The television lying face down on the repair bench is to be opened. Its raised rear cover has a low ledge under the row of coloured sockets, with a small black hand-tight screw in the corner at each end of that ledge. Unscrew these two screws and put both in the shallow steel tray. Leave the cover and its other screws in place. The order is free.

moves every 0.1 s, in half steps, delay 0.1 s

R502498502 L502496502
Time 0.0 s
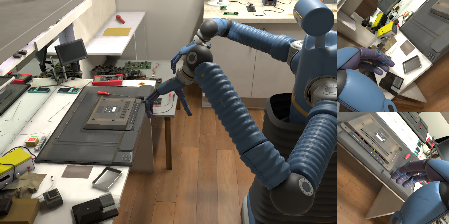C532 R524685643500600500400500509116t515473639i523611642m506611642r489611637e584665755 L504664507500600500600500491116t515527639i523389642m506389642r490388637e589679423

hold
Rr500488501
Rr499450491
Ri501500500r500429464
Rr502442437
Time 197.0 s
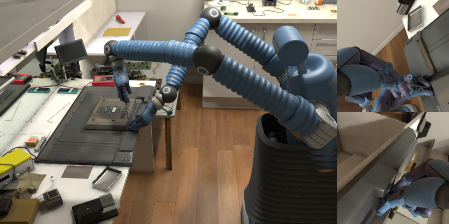C532 R454730589416552516487510401000t516531644i515555642m506534583r491532570e557631689 L450697595519598505483498599000t516449643i524463640m506454642r491464558e542631550

L510466500500526500500e499500484
Rt499497499 L508476499500518500500e495506493
L504488499
hold
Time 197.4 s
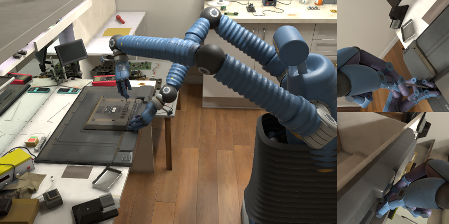C532 R454730589416552516487510401000t516530644i515555642m506534583r491532570e557631689 L452692594519598502499499600000t516449643i524463640m506454642r491464558e543629546

hold
hold
R502498500500496500500t499503499i500498501
R502498502500492500500t499505499i500496501
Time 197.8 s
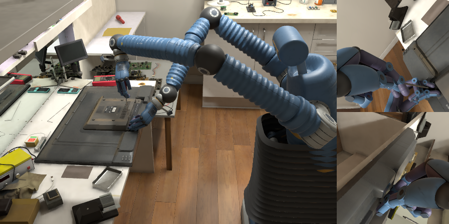C532 R454730589416552516487510401000t516531644i515555642m506534583r491532570e557631690 L452691595519598502499498600000t516449643i524463640m506454642r491464558e543629546

R502498502500490500500t499500499i500495500
R502498502500490500500i500494499m500500499
R502498500500490500500i500494500
R500498500500490500500t499504499i501496498m500500498r500500499
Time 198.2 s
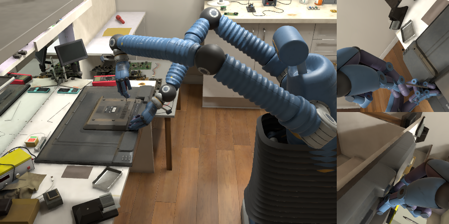C532 R454730589415552510494510401000t516533644i515551643m506535582r491532570e557633693 L452692595519598502499499600000t516449643i524463640m506454642r491464558e543629546

R500498502500490500500m500500496r500500497
R500498502500492500500r500500496
R502498502500492500500t499504500i500498499m500500496
R502498500500490500500
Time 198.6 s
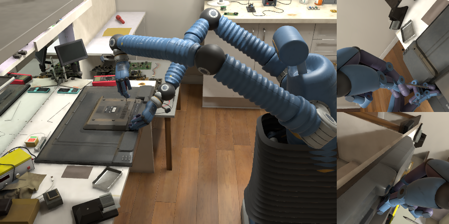C532 R454730589415552505501510400000t516534644i515550642m506535580r491532567e557635697 L452691595519598502499499600000t516449643i524463640m506454642r491464558e543629546

R500496500500490500500m500500496r500501498
R500496500500490500500
R500496500500490500500
R500494500500490500500
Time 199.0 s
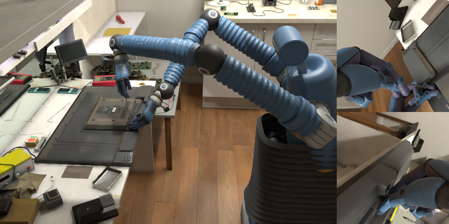C532 R454730589415552499508510401000t516533644i515550642m506536579r491533565e557636700 L452692595519598502499499600000t516449643i524463640m506454642r491464558e543629546

R500494500500490500500
R500494500500490500500
R500494502500490500500
R500492502500490500500
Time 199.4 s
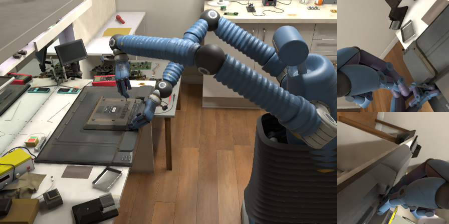C532 R454730589415552493515510402000t516533644i515550642m506536579r491533565e558638702 L452691595519598502499499600000t516449643i524463640m506454642r491464558e543629546

R500494500500492500500
R502494500500492500500m500500496
R502494500500492500500i500499500
R502494500500492500500
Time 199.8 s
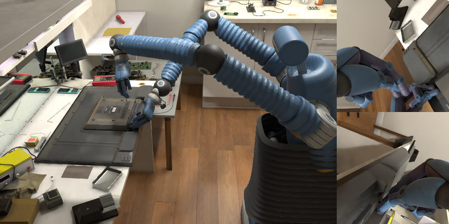C532 R454729590416552487521510403000t516534644i515549642m506536579r491533565e558639704 L452692595519598502499499600000t516449643i524463640m506454642r491464558e543629546

R500492498500494500500i500498500
R500492498500496500500i500498499
Rt499503500i500498499m501499496
Ri500498499
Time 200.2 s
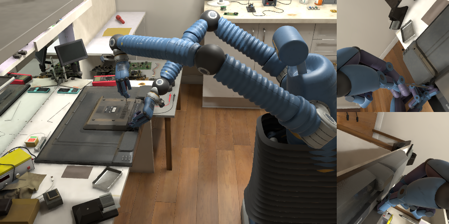C532 R454728589416552484525510404000t516535644i515548642m506536578r491533565e558639705 L452691595519598502499499600000t516449643i524463640m506454642r491464558e543629546

R502496500
hold
R502496498
hold
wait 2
